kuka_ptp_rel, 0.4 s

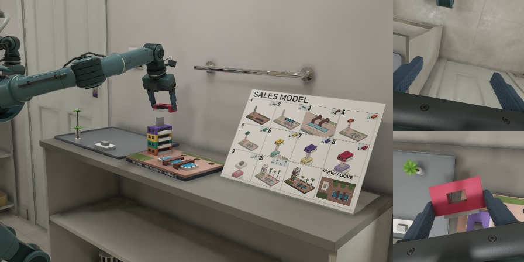R joints 118 58 -109 73 -76 77 -4, 577 -410 985, 36 12 -93, 30 -95 0, 75. L joints -15 125 35 126 -54 82 -131, 324 262 986, 0 0 -100, 0 100 0, 110. Torso joints 271. Base. Camera -482 -1540 1216, 72 66 -21, 68 -74 2

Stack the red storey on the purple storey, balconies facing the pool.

R: PTP_REL {A1 -2.46, A2 0.71, A3 4.69, A4 -10.91, A5 9.56, A6 11.20, A7 -40.58}
R: GRIP(65.6)
L: PTP_REL {A1 0.17, A2 0.07, A3 0.13, A4 -0.20, A5 0.26, A6 0.27, A7 -0.11}
SET_torso({t1 -2.0})
